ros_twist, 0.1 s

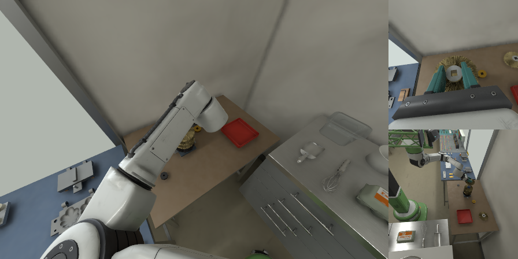R 889 -3 273, 82 6 -58, 7 -100 0, 39. Base. Head -31 50. Camera 508 155 649, 55 -33 -77, -52 -86 0

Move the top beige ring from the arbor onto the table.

twist: {linear: {x: 0.000, y: 0.166, z: -0.017}, angular: {x: 0.00, y: 0.00, z: 0.00}}
gripper: {position: 0.029}
cmd_vel: {linear: {x: 0.000, y: 0.000}, angular: {z: 0.00}}
head: {pan: 0.00, tilt: 0.00}
